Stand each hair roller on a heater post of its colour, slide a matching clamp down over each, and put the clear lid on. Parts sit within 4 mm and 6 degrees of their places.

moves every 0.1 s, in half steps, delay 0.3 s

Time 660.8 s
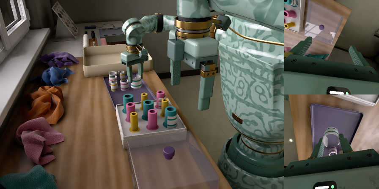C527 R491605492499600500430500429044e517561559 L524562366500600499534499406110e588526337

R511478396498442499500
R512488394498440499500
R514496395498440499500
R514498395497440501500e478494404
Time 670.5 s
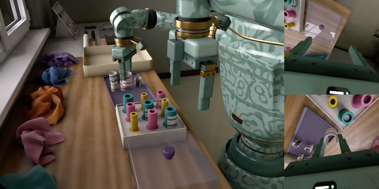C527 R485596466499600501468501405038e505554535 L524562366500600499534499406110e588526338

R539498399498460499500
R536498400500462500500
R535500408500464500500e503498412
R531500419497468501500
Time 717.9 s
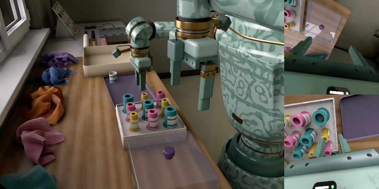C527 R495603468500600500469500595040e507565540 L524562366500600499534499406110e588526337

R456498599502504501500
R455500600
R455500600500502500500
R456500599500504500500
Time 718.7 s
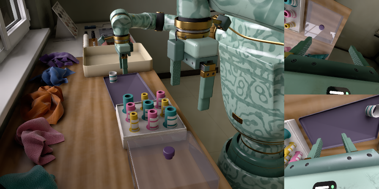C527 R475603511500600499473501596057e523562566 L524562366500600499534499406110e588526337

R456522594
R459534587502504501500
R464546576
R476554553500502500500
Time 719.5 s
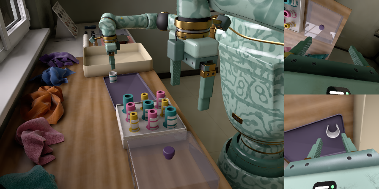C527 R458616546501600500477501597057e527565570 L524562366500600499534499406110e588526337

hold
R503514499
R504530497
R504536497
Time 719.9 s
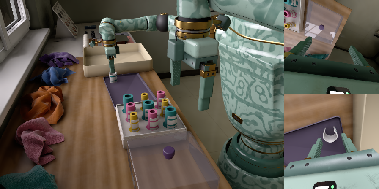C527 R458619546500600500478500597057e527565570 L524562366500600499534499406110e588526337

R501532498
R500520500
R500510500
R503504499
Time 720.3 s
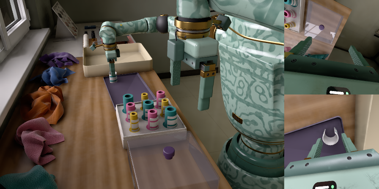C527 R458625546500600500478500597057e527567570 L524562366500600499534499406110e588526337

hold
hold
R500498500500500500484
hold
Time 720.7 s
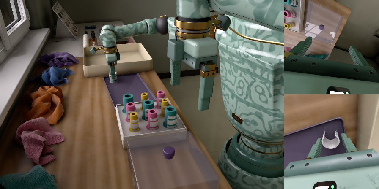C527 R458627546500600500478500597057e527568570 L524562366500600499534499406110e588526337

hold
hold
R502494501
R502464501500500500496
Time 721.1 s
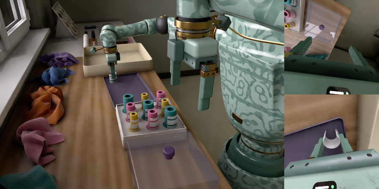C527 R458627546500600500478500597045e527568570 L524562366500600499534499406110e588526337

R501428498
R504406488
R510402476500498500500
R518412455
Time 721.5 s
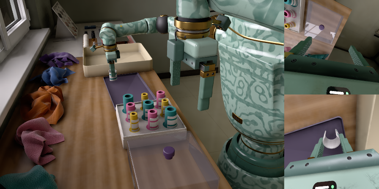C527 R458620546500600500478500597045e527566570 L524562366500600499534499406110e588526337

R527426433
R532448413
R536466404500498500500
R538480401
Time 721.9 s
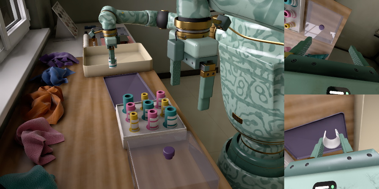C527 R462601537500600500477500597045e526560569 L524562366500600499534499406110e588526337

R540490397
R539498394
R539500394498498499500
R540500397
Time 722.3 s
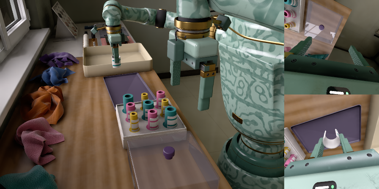C527 R470596516500600501476499597045e521559564 L524562366500600499534499406110e588526337

R540500397
R540500397
R540498397
R540498397497498501500
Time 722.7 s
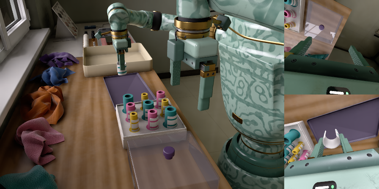C527 R478596493500600501475499597045e513560554 L524562366500600499534499406110e588526337

R539500399
R535500406e475496425
R531498419500498500500
R523498440
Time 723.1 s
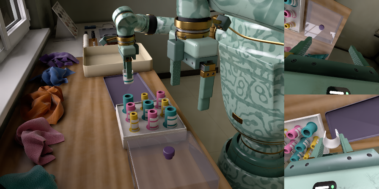C527 R486596471500600500474500597045e506562538 L524562366500600499534499406110e588526337

R517500461
R508500479
hold
hold
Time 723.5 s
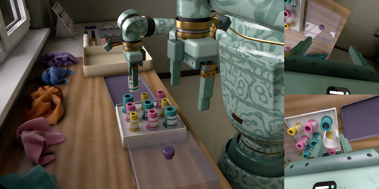C527 R491596458500600501473499596045e503561527 L524562366500600499534499406110e588526337

R501498503
hold
hold
R488502496
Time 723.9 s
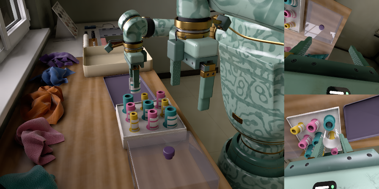C527 R492596457500600500473500596045e503561526 L524562366500600499534499406110e588526337

R478506491
R476508490
R479508492
R485506495
R492506498
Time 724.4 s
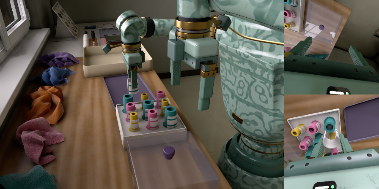C527 R488597455500600500473500596045e503561524 L524562366500600499534499406110e588526337

R498508499
R502510501
R502514501
R502516501
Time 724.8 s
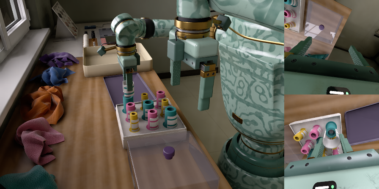C527 R485599454500600500473500596045e502561523 L524562366500600499534499406110e588526337

hold
R502502501
hold
hold
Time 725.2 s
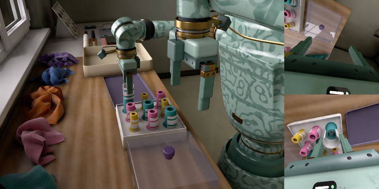C527 R486602454500600500473500596045e502563524 L524562366500600499534499406110e588526337

R500518500
R502538501
R502552501
R502556501
R502548501
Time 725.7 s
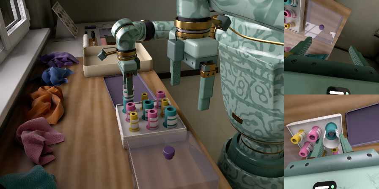C527 R485605454500600500473500596045e503566524 L524562366500600499534499406110e588526337

R502530501
R500512500
hold
hold
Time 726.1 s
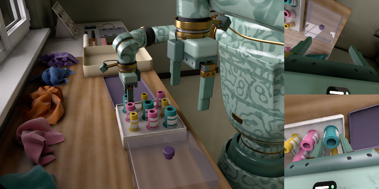C527 R486616455500600500474500596045e503572524 L524562366500600499534499406110e588526337

R502500501
R502500501500500500510
R502498501500500500509
hold
hold
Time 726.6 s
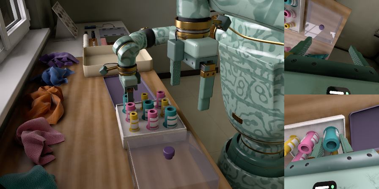C527 R485617454500600500473500596045e503572524 L524562366500600499534499406110e588526337

R500494500
R500472500
R502446501
R500434509
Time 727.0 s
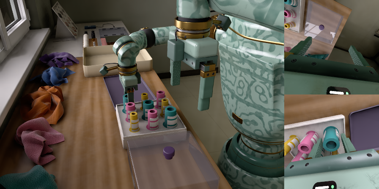C527 R485617455500600500473500596054e503572524 L524562366500600499534499406110e588526337

R496438522 L501502503500500500460
R489456553 L496522509502502501460
R485474580e515490565 L491546518502504501460
R482482594 L484570528500508500471
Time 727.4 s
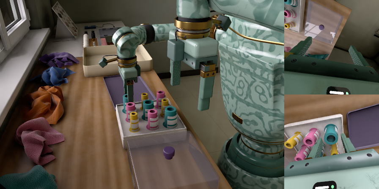C527 R485606456500600500473500596054e503564526 L524562366500600499534499406110e587526337

R483484597 L479586534500510500500
R482484598 L479594534500510500500
R483484597 L482596531502508501500
R483484597 L484598528502508501500
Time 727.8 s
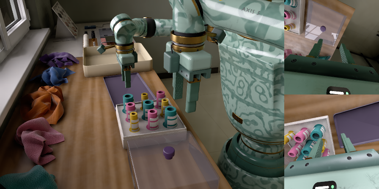C527 R482600473500600500473500596054e507562542 L522574371500600500530500405045e583534336

R482486594 L486596524500510500500
R484488581 L492584516499508502500
R489488562 L498566508499506502500
R497492534 L501536503
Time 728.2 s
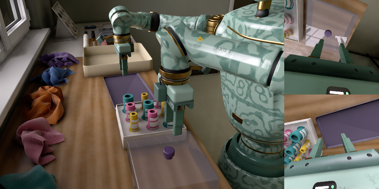C527 R478597493500600499473500596054e515559556 L517595377501600500524500403045e576546337

L500510500
hold
hold
hold
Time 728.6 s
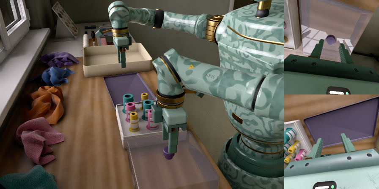C527 R476595504500600500473500596054e519558561 L517607379500600500520500402045e575551337

hold
hold
L502498501
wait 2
L504516502
L503534504e499528497
L503542504
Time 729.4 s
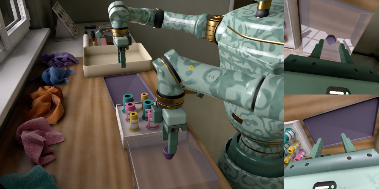C527 R476595504500600500473500596054e519558561 L517607379500600500520500402045e575551337

L501538503
L502526501
L502514501
hold
